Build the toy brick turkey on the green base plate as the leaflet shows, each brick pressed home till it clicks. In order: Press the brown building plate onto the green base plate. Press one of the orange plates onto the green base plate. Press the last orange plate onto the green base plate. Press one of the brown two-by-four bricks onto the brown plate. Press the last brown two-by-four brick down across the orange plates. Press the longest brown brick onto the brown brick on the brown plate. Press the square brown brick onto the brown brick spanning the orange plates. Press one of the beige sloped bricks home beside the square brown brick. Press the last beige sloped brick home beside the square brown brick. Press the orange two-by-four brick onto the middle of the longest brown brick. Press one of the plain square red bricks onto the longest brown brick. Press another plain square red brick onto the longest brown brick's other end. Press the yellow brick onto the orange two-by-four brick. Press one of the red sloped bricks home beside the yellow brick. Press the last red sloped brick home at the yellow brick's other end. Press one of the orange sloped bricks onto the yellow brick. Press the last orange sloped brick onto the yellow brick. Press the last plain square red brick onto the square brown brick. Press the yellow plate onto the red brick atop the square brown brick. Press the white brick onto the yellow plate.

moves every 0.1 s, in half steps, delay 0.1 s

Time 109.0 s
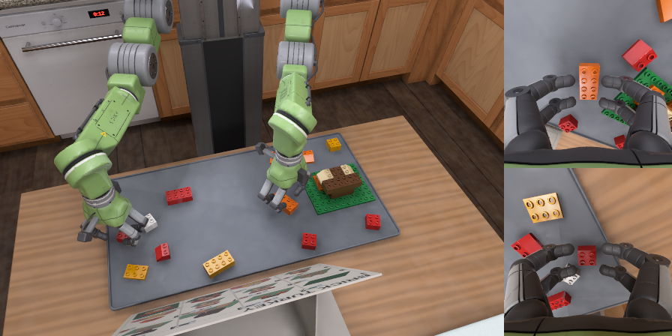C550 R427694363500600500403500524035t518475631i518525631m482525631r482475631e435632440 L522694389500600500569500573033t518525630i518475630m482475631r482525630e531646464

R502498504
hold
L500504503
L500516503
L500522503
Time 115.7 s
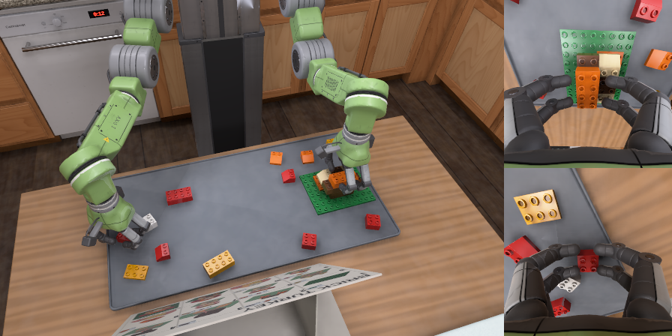C550 R427698363500600500403500524016t518483629i518515628m482521630r482479630e435633440 L559686398500600500472500596045t518530631i518470630m482470630r482530630e543648469

R500496503t500498502 L499492502t500497500i500505500m500505500r500495501
R500488503m500497500r500503500 L499480502
R502474501i500502501m500497500r500503500 L506472505500510500500t500495500i500505500m500505500r500495500
R506458502 L517472508500524500500t500495499i500505498m500505498r500495498
R528452509500506500500m500496499r500504499 L533478513500548500500t500499500i500501500m500501500r500499500
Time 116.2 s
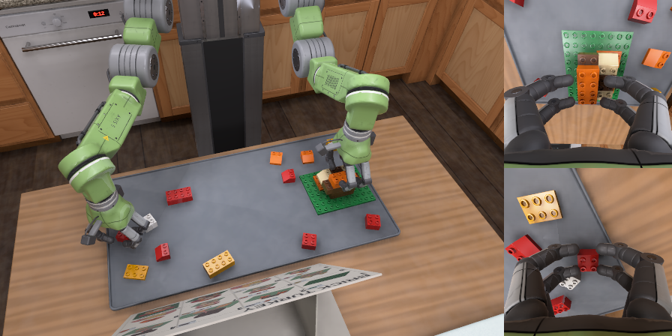C550 R427696363500600500403500524021t518481630i518519630m482521631r482479631e435632440 L559683398500600500474500597038t518527631i518474631m482474631r482526631e543646469

R561456519500516500500 L549488518500576500500t500500499i500504499m500504499r500496499
R593466526500524500500 L563494520499596502500t500496498i500509497m500509497r500492497
R617476532500530500500 L567498521500602500500t500499500i500499500m500499500r500501500
R626484533500532500500m500495498r500505498 L564500521500600500500i500497501
R627486534501532498500 L564502521500600500500m500494502
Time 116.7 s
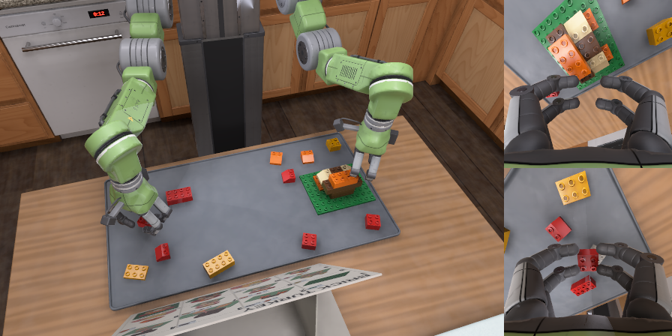C550 R444687368500600499408500538021t518481630i518519630m482520632r482480632e441632445 L572680401500600500539500592026t518523629i518481628m482481628r482519628e547641471

R627486534501532498500 L564508521500602500500r500503501
R626486533501534498500 L563516520500602497500
R626488533501534498500m500494497r500506497 L560524521500598497500
R626486533501532498500 L557532521498592499500
R626486533501532498500 L548530516500576500500
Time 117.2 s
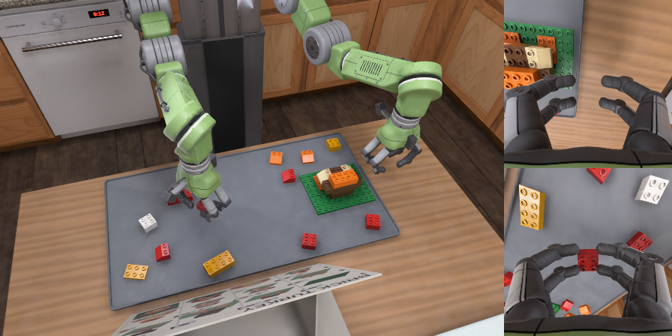C550 R477683376499600500423500564021t518481630i518519630m482520632r482480632e451633448 L588684406500600500596500527033t518525630i518476630m482475630r482525630e552638472

R626486533500532500500m500493497r500507497 L534524511498556499500
R624486535500532497500 L520514507498534499500
R624486535500532497500m500493496
R623486534500532497500r500508496
R623484534500532497500m500492496
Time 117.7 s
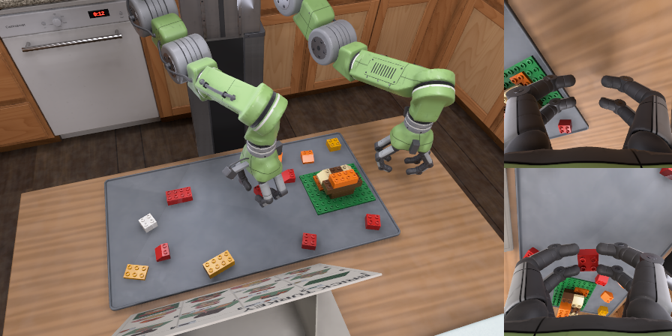C550 R510680384499600500444500583021t518481630i518519630m482520631r482480631e466632446 L596689409499600500599501484033t518525630i518476630m482475630r482525630e555638473

R618486533500532497500m500492496
R612490531500530497500
R592494525500524497500
R565498517498518499500m500491495r500509495
R534500511
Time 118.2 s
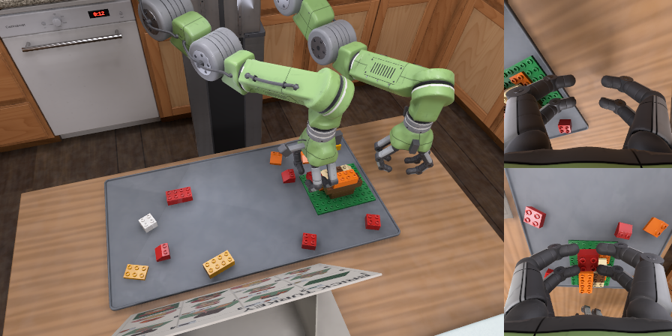C550 R540678392499600500468500595021t518481630i518519630m482520631r482480631e483627443 L596689409500600500599500484033t518525630i518476630m482475630r482525630e555638473

R512500504500504497500m500490495
R497498500r500510495
hold
hold
Rm500489495
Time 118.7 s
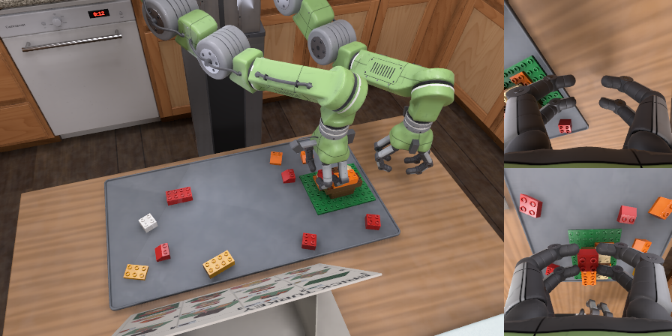C550 R544678393500600500472500596021t518481630i518519630m482520631r482479631e486626443 L596689409500600500599500484033t518525630i518476630m482475630r482525630e554638473

Rr500511494
R494498501
L496498502
Rm500488495r500512494
hold
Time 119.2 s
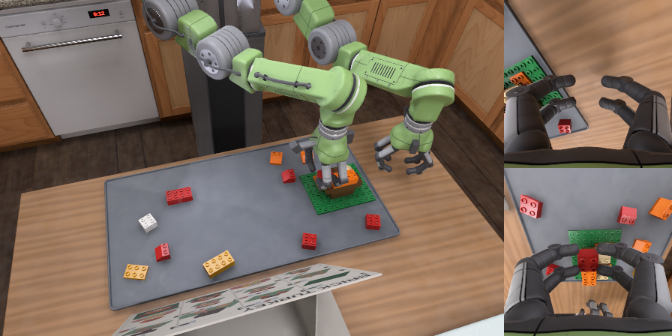C550 R544678393500600500472500596021t518481630i518519630m482520631r482479631e486626443 L596689409500600500599500484033t518525630i518476630m482475630r482525630e554638473

hold
R500514503m500487494
R502530504r500513493
R502530504
R502520504
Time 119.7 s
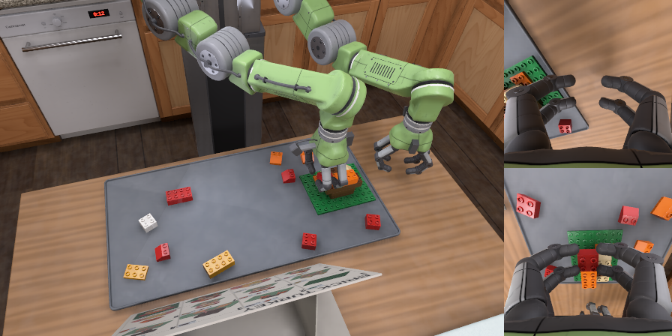C550 R544681393500600500472500596021t518481630i518519630m482520631r482480631e486627443 L596689409500600500599500484033t518525630i518476630m482475630r482525630e554638473

R500512503m500486493
R498508503r500514493
R498504503
hold
Rm500485493
